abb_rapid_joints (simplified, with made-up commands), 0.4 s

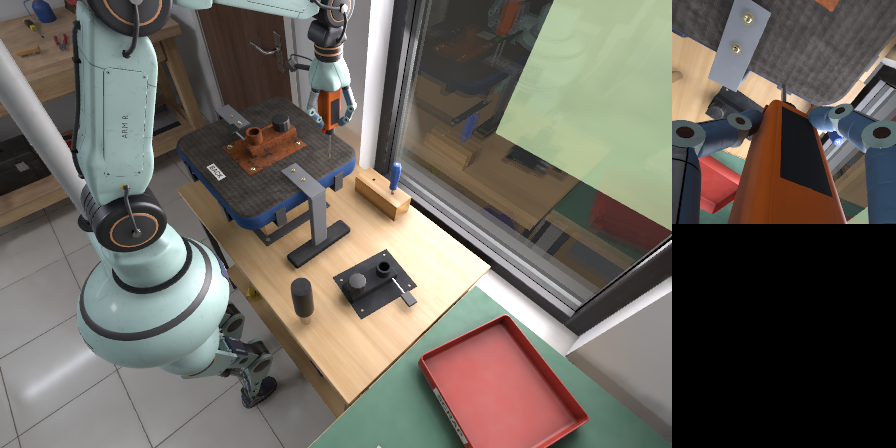R joints 3 14 93 -1 69 -2, 476 -30 403, -2 -1 -100, 100 -2 -2, 41, tips 0 -27 145, 26 16 146, -25 15 146. Torso joints 316. Base. Camera 12 -586 916, 40 46 -79, 75 -66 0
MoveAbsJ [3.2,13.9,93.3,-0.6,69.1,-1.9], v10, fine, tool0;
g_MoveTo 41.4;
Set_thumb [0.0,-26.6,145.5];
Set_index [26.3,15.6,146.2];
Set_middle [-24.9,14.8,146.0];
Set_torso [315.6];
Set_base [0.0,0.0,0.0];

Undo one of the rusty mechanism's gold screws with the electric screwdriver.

MoveAbsJ [-8.2,13.4,91.4,-1.1,71.9,9.1], v300, fine, tool0;
g_MoveTo 26.5;
Set_thumb [0.0,-3.6,134.5];
Set_index [-8.6,-1.9,126.2];
Set_middle [8.9,-0.4,125.1];
Set_base [-0.1,-0.1,0.0];
